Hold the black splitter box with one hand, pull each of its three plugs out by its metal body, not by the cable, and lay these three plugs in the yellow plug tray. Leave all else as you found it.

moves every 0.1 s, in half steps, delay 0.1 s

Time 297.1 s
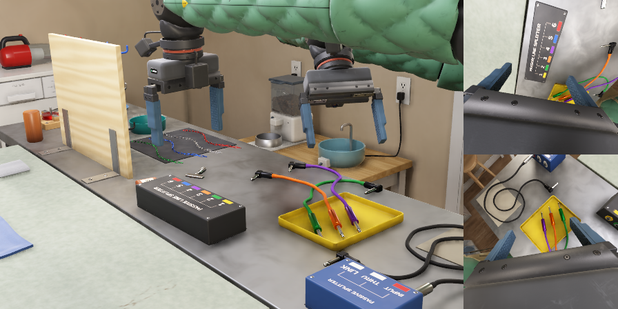C518 R546566486505578437400500491110e543531646 L480560485500600500577500564110e570507397

hold
hold
hold
hold
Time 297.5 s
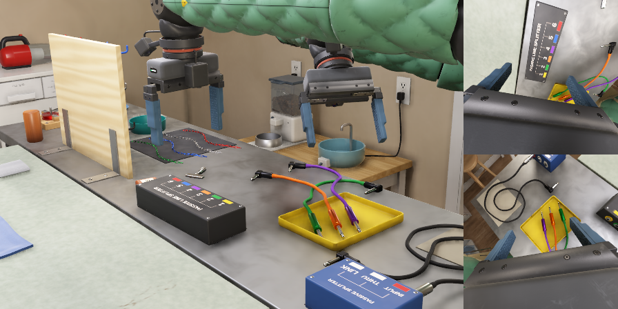C518 R546566486506578437400500491110e543532646 L480560485500600500577500564110e570507397

hold
L504496502
hold
hold
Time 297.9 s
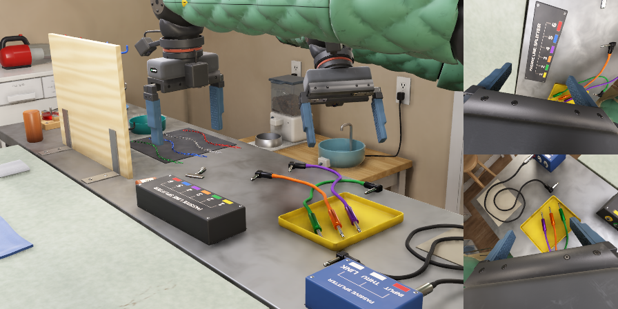C518 R546566486506578437400500491110e543532646 L480560485500600500577500564110e571507397

done
